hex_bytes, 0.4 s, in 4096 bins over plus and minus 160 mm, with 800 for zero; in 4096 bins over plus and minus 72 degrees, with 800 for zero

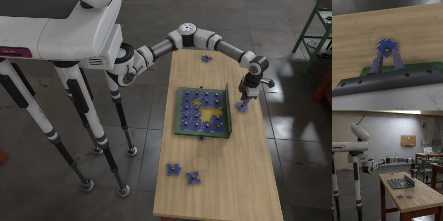R 378 866 748, -1 100 0, 4 0 -100, 26. Base. Camera 916, 0 78 62, 100 0 0

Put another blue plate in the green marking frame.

7FF7F682C800800800C36800800800
